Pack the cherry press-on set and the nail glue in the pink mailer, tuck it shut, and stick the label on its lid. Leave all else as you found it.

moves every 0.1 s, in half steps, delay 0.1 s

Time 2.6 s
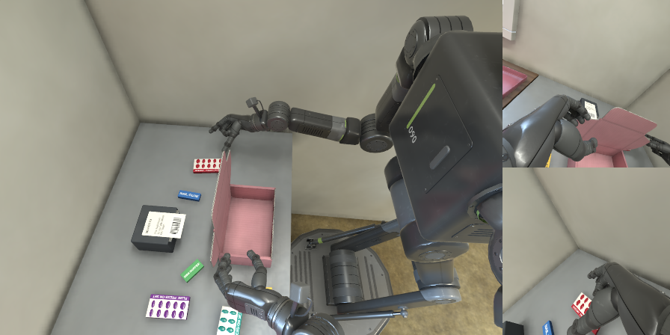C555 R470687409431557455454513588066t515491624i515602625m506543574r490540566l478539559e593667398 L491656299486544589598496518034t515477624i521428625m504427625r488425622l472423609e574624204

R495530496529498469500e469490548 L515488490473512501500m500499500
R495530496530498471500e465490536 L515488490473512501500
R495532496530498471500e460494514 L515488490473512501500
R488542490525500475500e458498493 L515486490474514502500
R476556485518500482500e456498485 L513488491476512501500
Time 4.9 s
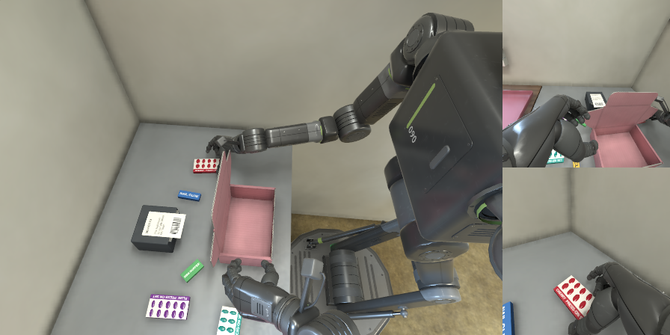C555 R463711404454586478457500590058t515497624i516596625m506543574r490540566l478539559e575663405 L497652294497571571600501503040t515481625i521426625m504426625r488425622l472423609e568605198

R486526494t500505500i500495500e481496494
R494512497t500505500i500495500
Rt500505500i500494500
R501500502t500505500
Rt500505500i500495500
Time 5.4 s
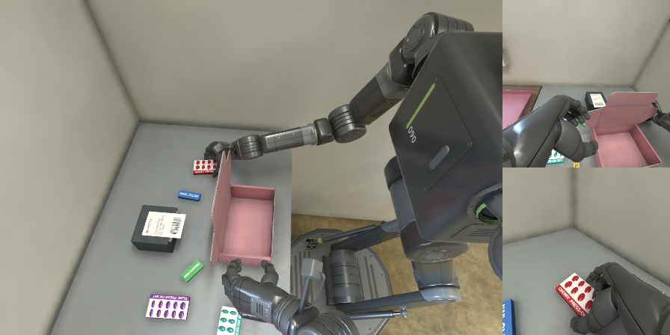C555 R460715403454586478457500590045t515505624i516587625m506543574r490540566l478539559e571663404 L497652294497571571600500503040t515481625i521426625m504426625r488425622l472423609e568605198

Rt500505500i500495500
Rt500504500i500495500
hold
R501498502t500508500i500492500m500500497r500501498l501501498
R501484502t501513499i501487499r500500497
R499468503m500500497r500500497l501501497
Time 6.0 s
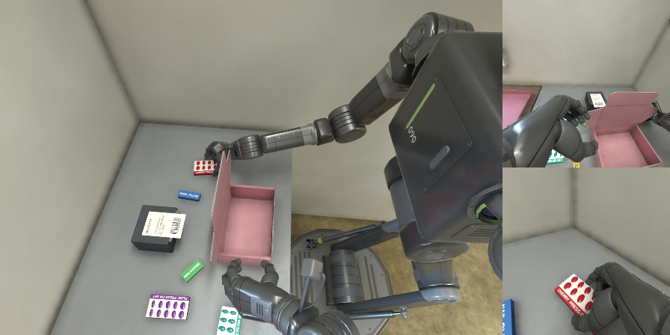C555 R461715403454586478457500590040t515508624i515584625m506543574r490540566l479539559e571663404 L497652294497571571600500503040t515481625i521426625m504426625r488425622l472423609e568605198

R499444503t501514499i501486499m500500497r500500497
R501432502t501514499m500500497r500500497l500500498
R500448500t501514499i501486499m500500497r500500497l500500498
R500476500m500500497r500500497l500500498
hold
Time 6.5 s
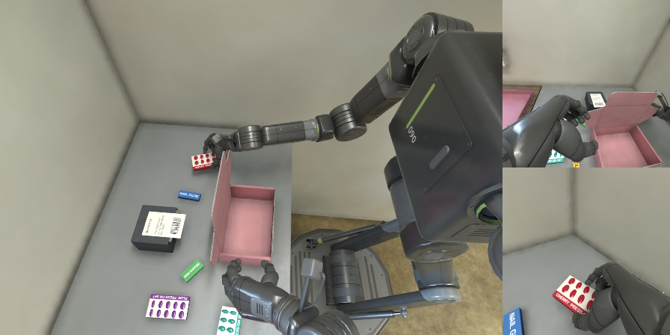C555 R461704403454586478457500590036t515511624i516581625m506543568r490540561l479540555e572662405 L497652294497571571600500503040t515481625i521426625m504426625r488425622l472423609e568605198

Ri500487498m500500497r500501497l500501498
hold
R502476495m500501497l500501498
R502434483500496500500t501515499r499501499e496496509
R504396469500494500500e489494510
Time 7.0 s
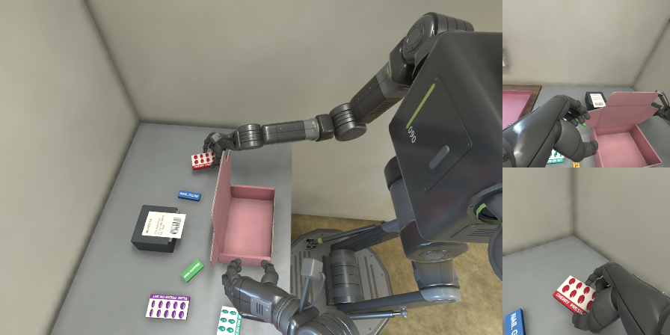C555 R460702403454586478457500590037t515510624i515580625m506544564r491541557l478541552e572662405 L497652294497571571600500503040t515481625i521426625m504426625r488425622l472423609e568605198

R505384461502490499500e481492508
R506386456502490499500r500501499e474494498
R504384455502490499500e465492494
R504384452500490500500e459488490
R505386454500488500500e451484488
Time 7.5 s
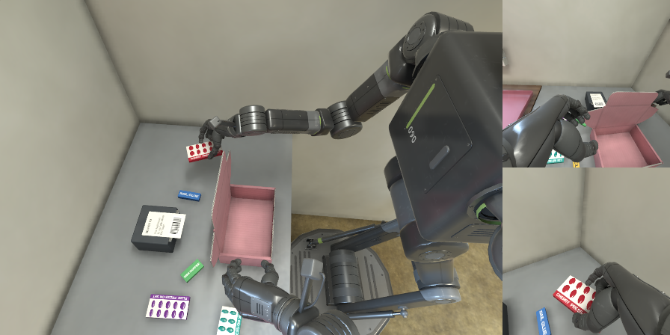C555 R462676393456587476451499587037t515511624i515581625m506544563r490542556l478541551e567661406 L497652294497571571600500503040t515481625i521426625m504426625r488425622l472423609e568605198

R505386454501488497500e442474501
R505386454501488497500e432466508
R510386454502488499500e431462502
R519390450502488499500
R535402446502484499500e450478465
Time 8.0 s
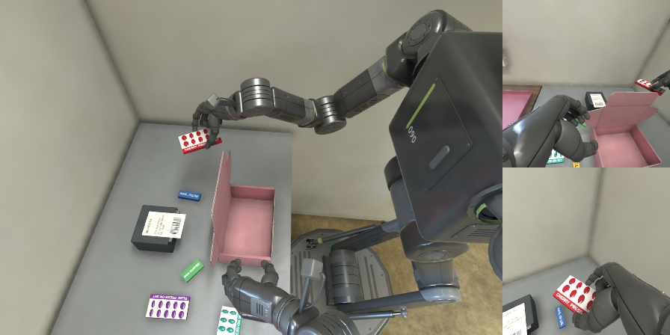C555 R463649382459587473443498582037t515511624i515581625m506544563r490542556l478541551e553655406 L497652294497571571600500503040t515481625i521426625m504426625r488425622l472423609e568605198

R553416441501480497500
R573438441501476497500
R584462445504476498500e510514445
R593488449504476498500e552542389
R600510454503476496500e584552372
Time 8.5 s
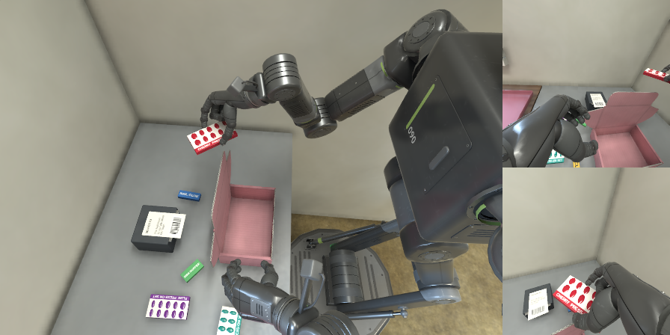C555 R477631367465588469430498572037t515511624i515581625m506544563r490542556l478541551e546652397 L497652294498571571600500503040t515481625i521426625m504426625r488425622l472423609e568605198

R606526456503476496500e595548414
R604542457504474498500e587540497 L501498502
R592558456505468497500e584536544
R570578457504464495500e591530558
R544594454504460495500e593522564
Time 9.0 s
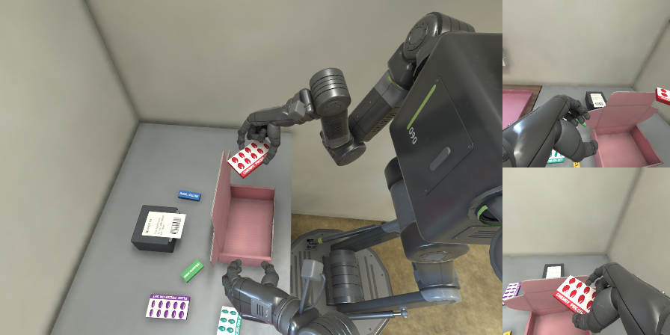C555 R501638356473590465416497555037t515511624i515581625m506544563r490542556l478541551e566663385 L497652294497571571600500503040t515481625i521426625m504426625r488425622l472423609e568605198

R515608456504460495500e564508593
R491614462504460495500e535496601
R470614468504462495500e516490582
R458614472503464496500e507490553
R452612473503464496500
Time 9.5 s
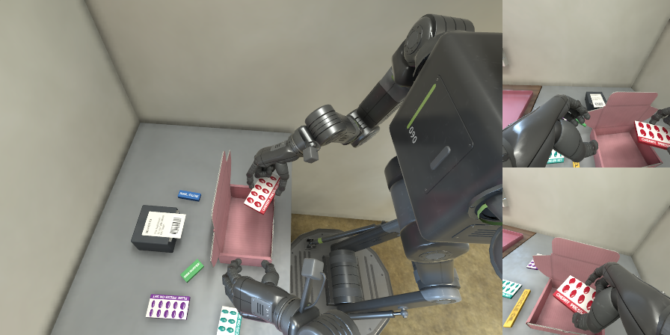C555 R505663345489592463403498525037t515511624i515581625m506544563r490542556l478541551e580665404 L497652294497571571600501503040t515481625i521426625m504426625r488425622l472423609e568605198

R456612476504466498500
R464604483502474499500
R475588491500484500500
R486554498
hold
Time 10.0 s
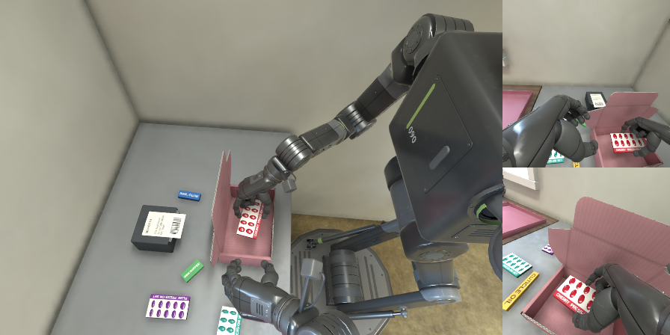C555 R497689339500593464400500501037t515511624i515581625m506544563r490542556l478541551e579663409 L497652294497571571600500503040t515481625i521426625m504426625r488425622l472423609e568605198

R499500503500500500500t500514499i502486499r500501500
hold
R498498501
R498500501
R498526501
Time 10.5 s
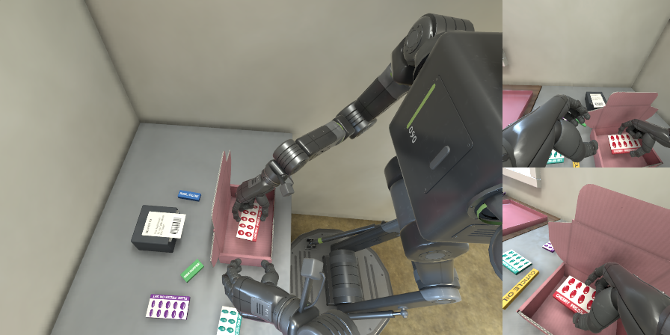C555 R496691339500593464400500500037t514511624i516581626m506544563r490543556l478541551e579663409 L497652294497571571600501503040t515481625i521426625m504426625r488425622l472423609e568605198

R498564501501500502500
R500594500
R500600500
R500582500e507504492
R499558503
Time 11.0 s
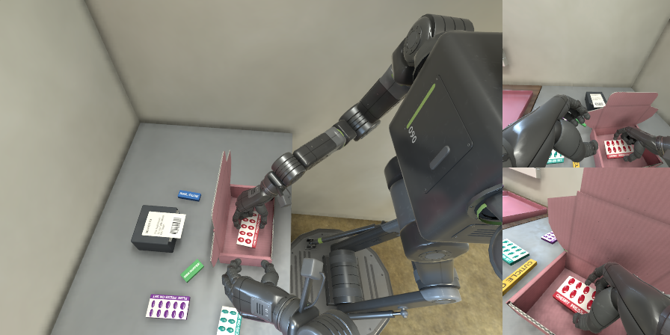C555 R496706339500593464400500500037t514511624i516581626m506544563r490543556l478541551e582664407 L497652294497571571600501503040t515481625i521426625m504426625r488425622l472423609e568605198

R499530503
Rt502514499
hold
R501500502
hold
Rt501509499i500491499
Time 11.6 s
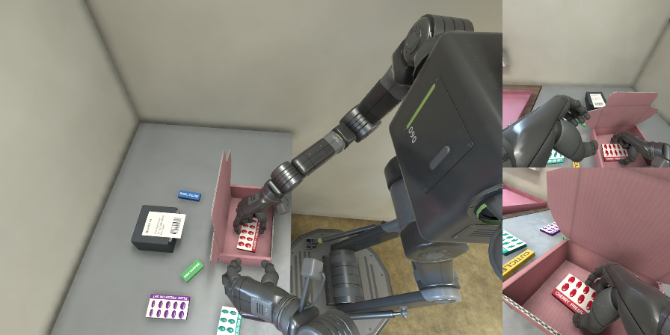C555 R496714339499593464400499500037t514511624i516581626m506544563r490543556l478541551e582664407 L497652294497571571600501503040t515481625i521426625m504426625r488425622l472423609e568605198

Rt500502500i500498500
Rt500499500i500501500
Rt500499500i500501500
Rt500498500i500502500
Rt500497500i500502500
Rt500494500i500507500m500499503r500499502l500499501
Rt500493500i500508500m500500506r500498504l500499504
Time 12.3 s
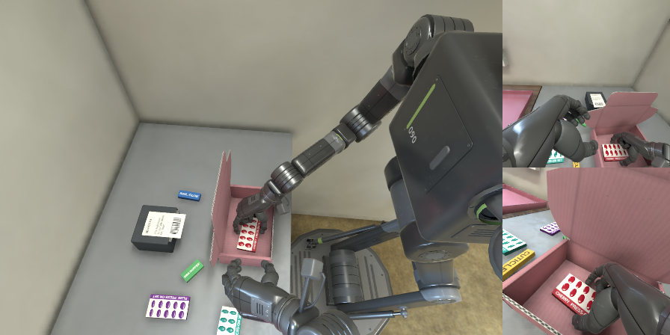C555 R496714339499593464400499500041t514508624i515584626m506544563r490543556l478541551e582664407 L497652294497571571600501503040t515481625i521426625m504426625r488425622l472423609e568605198

Rm500499507r500499503l500499503
Rt501498500m500500506r500499506l501499505
R501490502m500500505l501499504
R501466502r500499505l501499504
R499436503m500500502r500500502l500500502
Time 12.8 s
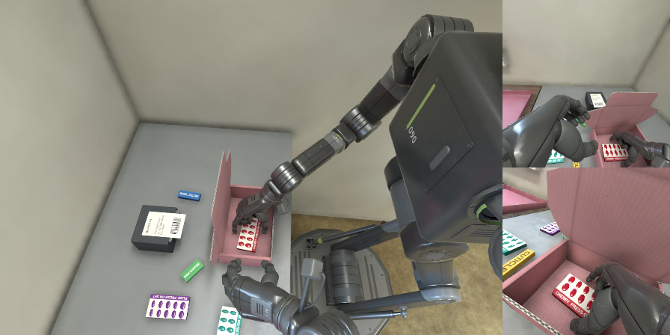C555 R496714339499593464400499500051t515502624i515592626m506544572r490541563l479539557e582664407 L497652294497571571600501503040t515481625i521426625m504426625r488425622l472423609e568605198

R498404501r500500502
R504386500
R522380500
R535396498e493496508
R529438499
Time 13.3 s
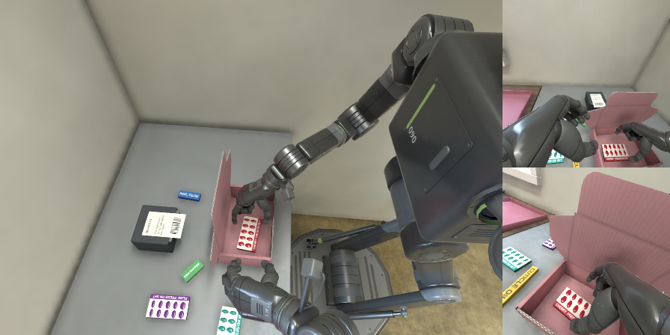C555 R497692339499593464400499500051t515502624i515592626m506544574r490540566l479539559e580664408 L497652294497570571600500503040t515481625i521426625m504426625r488425622l472423609e568605198

hold
hold
hold
hold
hold
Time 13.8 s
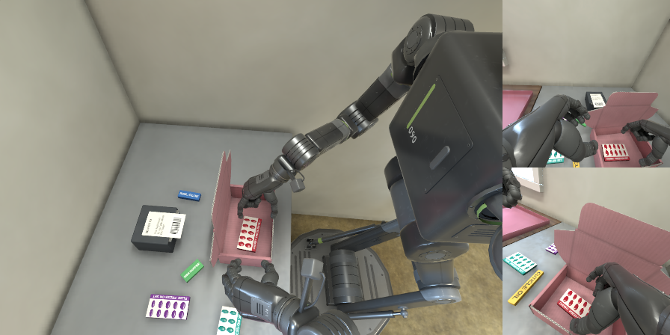C555 R501684339499593464400499500051t515502624i515592626m506544574r490540566l479539559e580663409 L497652294497571571600501503040t515481625i521426625m504426625r488425622l472423609e568605198

hold
Re515508476
Re526514459
Re527514457
hold
hold
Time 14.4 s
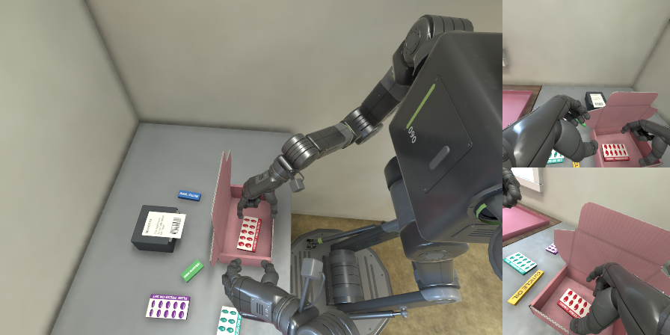C555 R501685339500593464400500500051t515502624i515592626m506544574r490540566l479539559e584665404 L497652294497571571600500503040t515481625i521426625m504426625r488425622l472423609e568605198

hold
R502454508495498498500t500497500i500504500
R506408511489496497500t500491500i500509500
R507376512485494497500t500487499i500513498
R507376514484494495500
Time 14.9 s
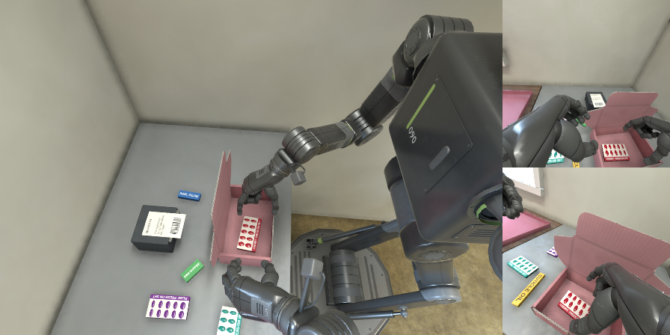C555 R502677339501592461400500499057t515498625i515597626m506544574r490540566l479539559e582665404 L497652294497571571600501503040t515481625i521426625m504426625r488425622l472423609e568605198

R500378518484494495500
R492382524484494495500
R474390536483494498500
R455402548483496498500
R435422561485500497500
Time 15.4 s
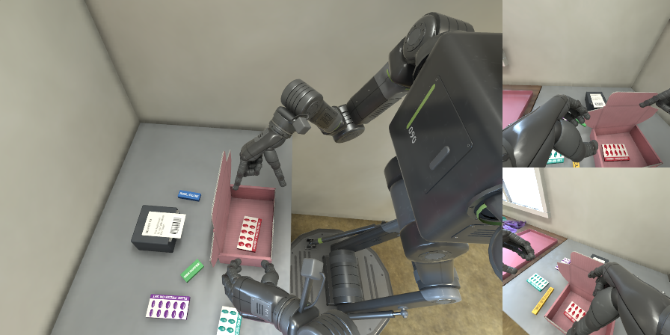C555 R501648344506586450400503494070t515488623i515604624m506544574r490540566l479539559e567662404 L497652294497570571600501503040t515481625i521426625m504426625r488425622l472423609e568605198

R419442570487502498500
R407464573488504499500
R404478575488504499500
R404498575490506498500
R404512575491506500500
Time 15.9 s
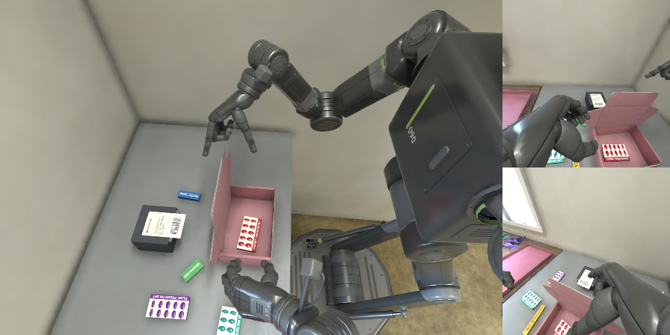C555 R482635359506580440400504495070t515488623i515604624m506544574r490540566l479539559e552654409 L497652294497571571600500503040t515481625i521426625m504426625r488425622l472423609e568605198

R411536572492508502500
R423556568492510502500
R438582558493512504500
R451598548495512503500
R467612536496512505500
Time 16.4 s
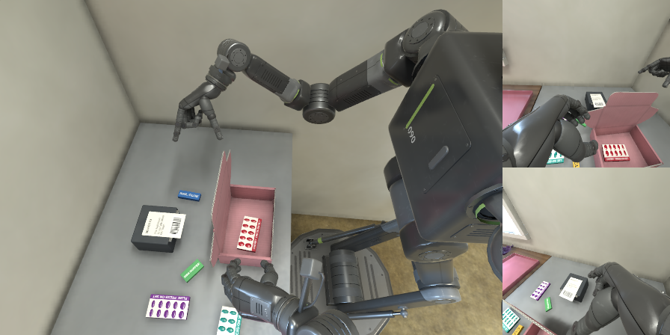C555 R461644375502575434400504500070t515488623i515604624m506544574r490540566l479539559e549650412 L497652294497571571600500503040t515481625i521426625m504426625r488425622l472423609e568605198

R475616529497512504500
R482622525497512504500
R483622524497512504500
R485620524496512502500
R484620522496510502500
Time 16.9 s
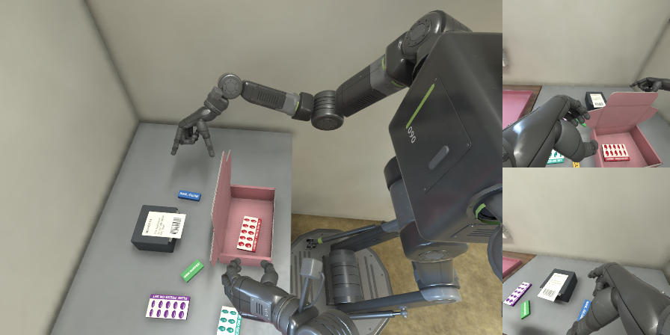C555 R453672382495573432400501509070t515488623i515604624m506544574r490540566l479539559e556655410 L497652294497571571600500503040t515481625i521426625m504426625r488425622l472423609e568605198

R482618521497510504500
R482616518497510504500e490496494
R485602497499508503500e484494486
R488580477e481494476
R493546470500502500500e487498475
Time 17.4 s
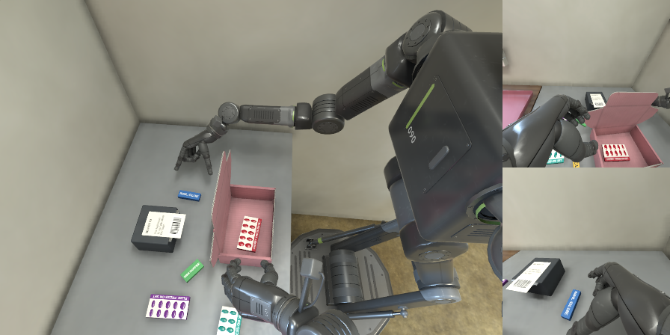C555 R449700386488571430401500517070t515488623i515604624m506544574r490540566l479539559e555656407 L497652294497571571600500503040t515481625i521426625m504426625r488425622l472423609e568605198

R497518486500502500500
hold
R502496504
hold
hold
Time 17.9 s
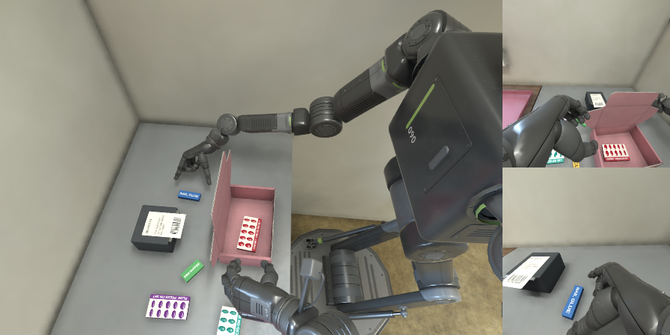C555 R448706382487571430402500518070t515488623i515604624m506544574r490540566l479539559e553655404 L497652294497571571600500503040t515481625i521426625m504426625r488425622l472423609e568605198

hold
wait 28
R499516485t500505501i500499500
R498532470t500504501i500498500
R497540461
R495536464
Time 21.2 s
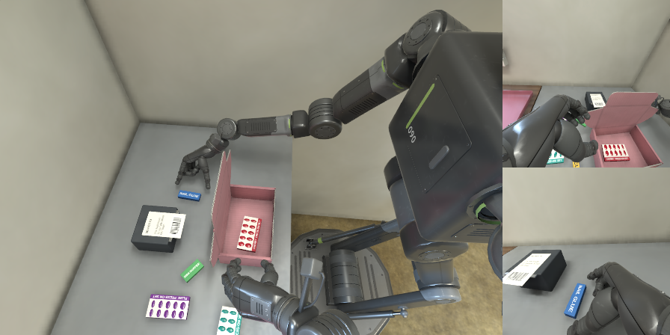C555 R447710379487571430402500518064t515492624i515598626m506544574r490540566l479539559e552655402 L497652294497571571600500503040t515481625i521426625m504426625r488425622l472423609e568605198

R497530472
R496520480500502500500
R499510489
hold
hold
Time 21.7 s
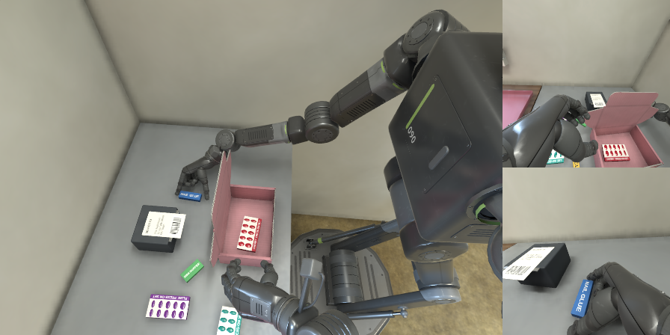C555 R446715373487571431402500519063t515492624i515597626m506544574r490540566l479539559e549654397 L497652294497571571600500503040t515481625i521426625m504426625r488425622l472423609e568605198

hold
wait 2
Rt500506500i500500499
hold
Rt500505500
Rt500505500
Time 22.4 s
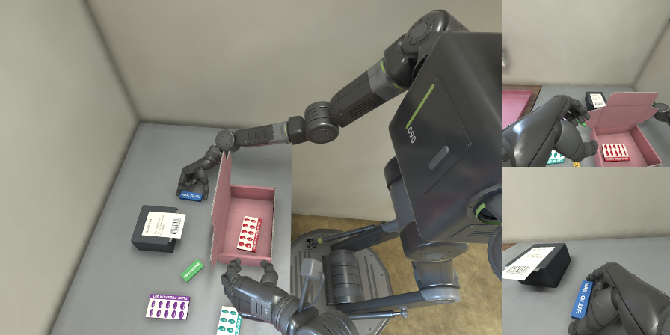C555 R446715373487571431402500519056t515498624i516594627m506544574r490540566l479539559e549654397 L497652294497571571600500503040t515481625i521426625m504426625r488425622l472423609e568605198

Rt500506500
Rt500506500i500505498
Rt500505500i500509498
Rt500505500
Rt500505500
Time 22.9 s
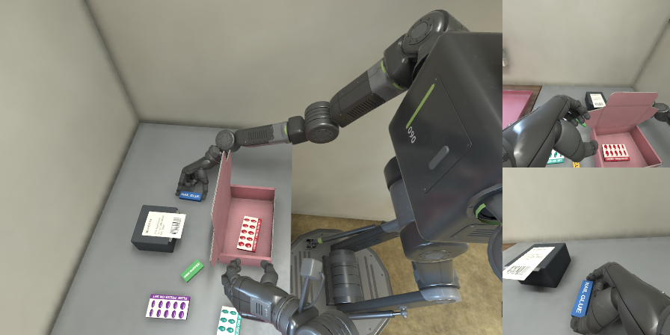C555 R446715373487571431402500519050t515505624i516597626m506544574r490540566l479539559e549654397 L497652294497571571600500503040t515481625i521426625m504426625r488425622l472423609e568605198

Rt500505500
Rt500505500
Rt500504500
Rt500504500
hold
Rt500501500i500498501
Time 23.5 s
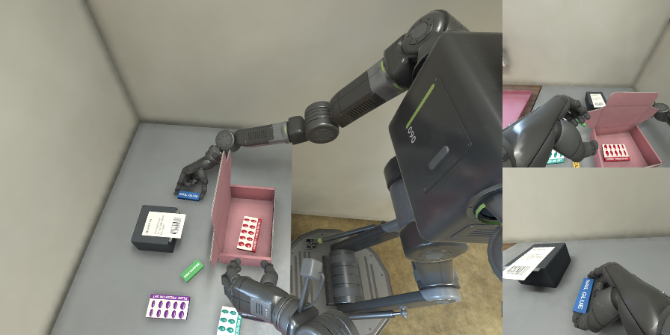C555 R446715373487571431402500519045t515512624i516602625m506544574r490540566l479539559e549654397 L497652294497571571600500503040t515481625i521426625m504426625r488425622l472423609e568605198

Rt500505500i499492502m500500498r500500498l500500499
Rt501510499i500487503m500500497r500500497l501500497
Rt501512499i500487503m500500497
Ri500489502m500500497r500500497l501501497
Rt500512499m500500497r500500497
Rm500500497r500500497l500500498
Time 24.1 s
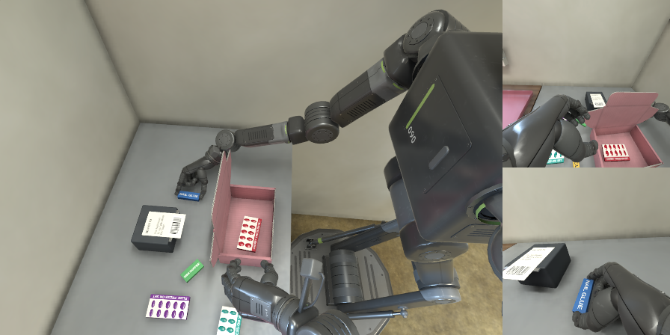C555 R446715373487571431402500519043t516513624i515598626m506544570r490540562l479540556e549654397 L497652294497571571600500503040t515481625i521426625m504426625r488425622l472423609e568605198

Rm500500497r500500497l500500498
hold
Rm500500497r500501497l500501498
hold
Rm500500497l500501498
R501492502m500501498r499501498
R501478502
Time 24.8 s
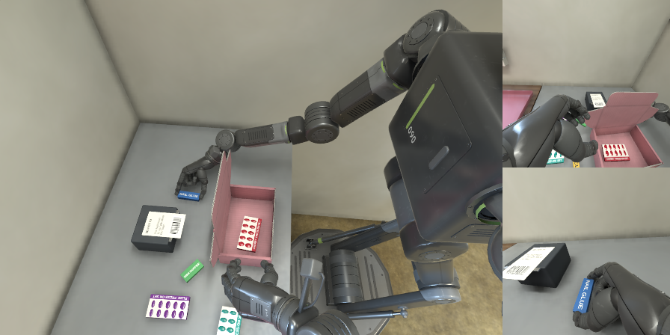C555 R446715373487571431402500519043t515513624i515598626m506544564r491541557l479541552e549654397 L497652294497571571600500503040t515481625i521426625m504426625r488425622l472423609e568605198

R501456502
R502432504
R502434504e521508523
R504460503
hold
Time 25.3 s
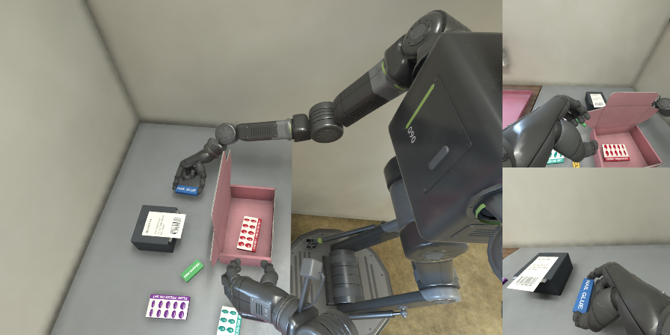C555 R446705373486571431402500519043t515513624i515598626m506545563r490542556l478541551e553656400 L497652294498571571600500503040t515481625i521426625m504426625r488425622l472423609e568605198

hold
hold
R504454495e510500528
R511410487502498499500e521500545
R520380478e524502542
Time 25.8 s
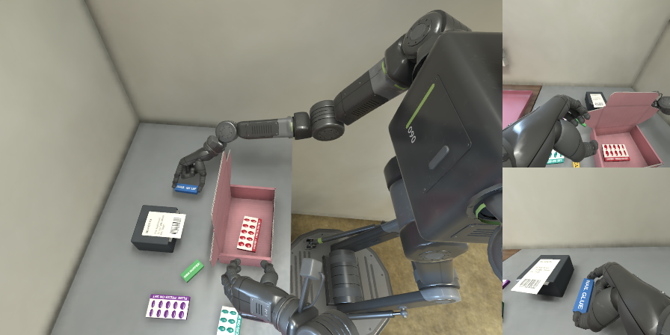C555 R447702373487571431402500519043t515513624i515598626m506545563r490542556l478541551e554656402 L497652294498571571600500503040t515481625i521426625m504426625r488425622l472423609e568605198

R526380473502498499500
R527380470503498501500
R526382473504496500500
R525382474
R525380474502498499500
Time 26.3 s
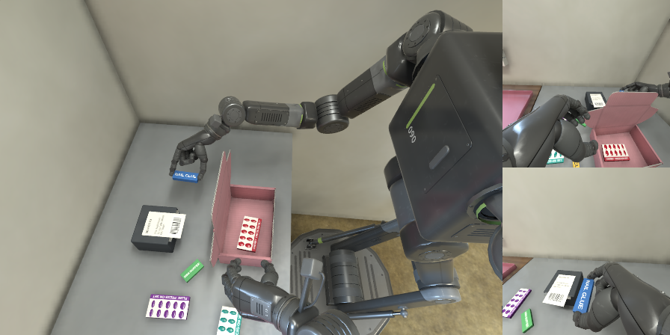C555 R452674367488573433402499517043t515513624i515598626m506545563r490542556l478541551e558657408 L497652294497571571600500503040t515481625i521426625m504426625r488425622l472423609e568605198

R530384471502498499500
R537386472504496498500
R554396469504496498500
R572410469504496500500
R592434470504496500500
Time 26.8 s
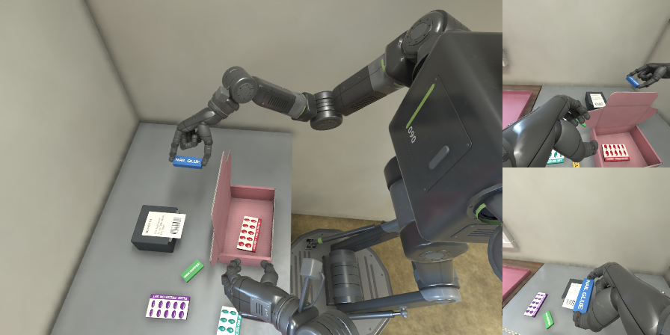C555 R460646360490575435401500516043t515513624i515598626m506545563r490542556l478541551e553654409 L497652294497571571600500503040t515481625i521426625m504426625r488425622l472423609e568605198

R607456471504496500500
R616482471505496497500
R617502473505496497500
R607532471505496497500
R592560470504496500500
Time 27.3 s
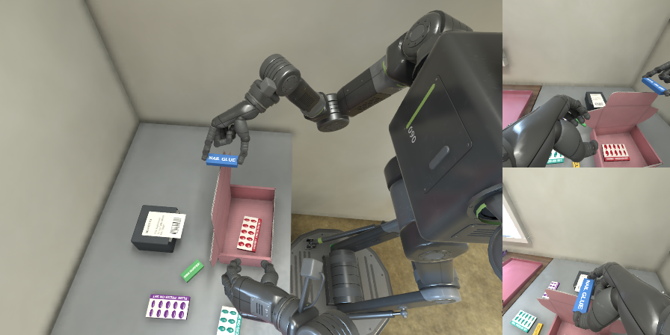C555 R485637352491578438401499514043t515513624i515598626m506545563r490542556l478541551e559657409 L497652294498570571600500503040t515481625i521426625m504426625r488425622l472423609e568605198

R564590471504496498500
R538606473504496498500
R515616476504496498500
R504620478504498500500
R499618480504498500500
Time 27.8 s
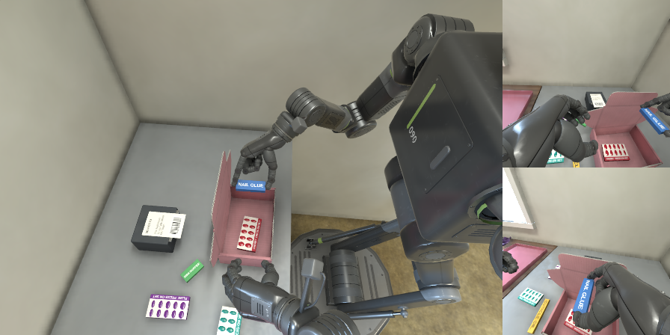C555 R499658345493580441401500511043t515513624i515598626m506545563r490542556l478541551e581664409 L497652294497571571600501503040t515481625i521426625m504426625r488425622l472423609e568605198

R497618481
R497612486502498499500
R499598489
R500560496
R500526500
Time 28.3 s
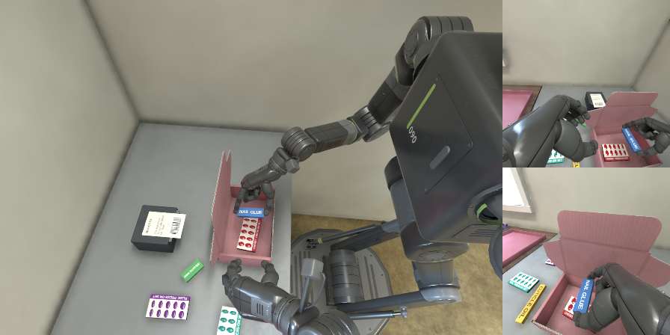C555 R499685341495582443400500509043t515513624i515598626m506545563r490542556l478541551e591665407 L497652294497571571600501503040t515481625i521426625m504426625r488425622l472423609e568605198

hold
hold
hold
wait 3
R497496504
hold
